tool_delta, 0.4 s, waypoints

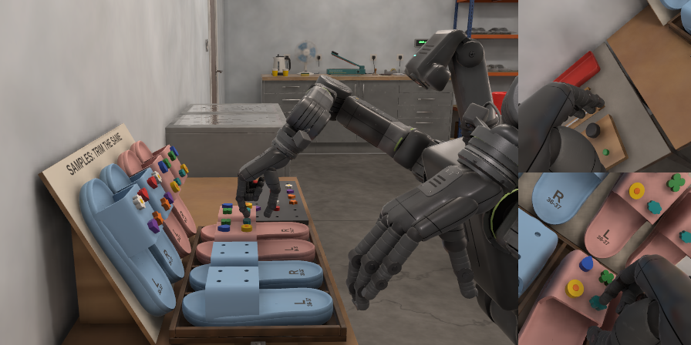R -5 334 1017, 0 100 0, -100 0 1, 15, tips 15 26 124, 16 69 125, 6 44 74, -10 40 66, -21 39 59. L 162 247 493, 0 100 0, 100 0 2, 96, tips 15 12 123, 21 -106 124, 4 -106 125, -13 -107 122, -28 -104 102. Base. Camera 432, 0 24 97, 100 0 0

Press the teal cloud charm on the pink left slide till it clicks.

R500498519500500500500t500500500i500500500m500500500r500500500l500500500 L500501500500500500500 B500500500
